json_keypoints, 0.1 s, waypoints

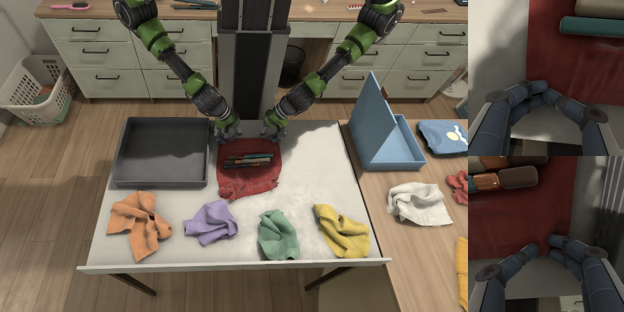R 134 -93 17, 0 -2 -100, 4 -100 2, 14, tips 0 -19 145, 12 12 147, -12 11 146. L 128 90 13, 0 2 -100, 4 -100 -2, 0, tips 0 5 140, 12 -7 143, -12 -7 143. Base. Camera 780 -111 868, -55 4 -83, 3 100 3
{"right": {"points": [133.9, -91.1, 136.7, 133.7, -76.4, 16.4, 134.9, -110.4, 17.1], "thumb": [0.0, -19.3, 144.6], "index": [11.5, 12.1, 146.5], "middle": [-11.5, 11.5, 146.4]}, "left": {"points": [128.0, 87.7, 133.1, 128.5, 79.8, 13.0, 127.7, 99.8, 13.3], "thumb": [0.0, 4.7, 139.5], "index": [11.5, -6.7, 142.6], "middle": [-11.5, -6.8, 142.5]}, "base": [0.0, 0.0, 0.000]}

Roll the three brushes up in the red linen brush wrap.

{"right": {"points": [134.3, -91.7, 135.7, 134.0, -76.7, 15.5, 135.2, -110.1, 16.0], "thumb": [0.0, -20.8, 145.5], "index": [11.5, 8.5, 146.5], "middle": [-11.5, 7.9, 146.4]}, "left": {"points": [127.9, 87.9, 133.1, 128.8, 79.8, 13.0, 128.0, 99.8, 13.3], "thumb": [0.0, 7.8, 142.5], "index": [11.5, -7.6, 144.7], "middle": [-11.5, -7.7, 144.4]}, "base": [-0.7, -0.1, 0.000]}
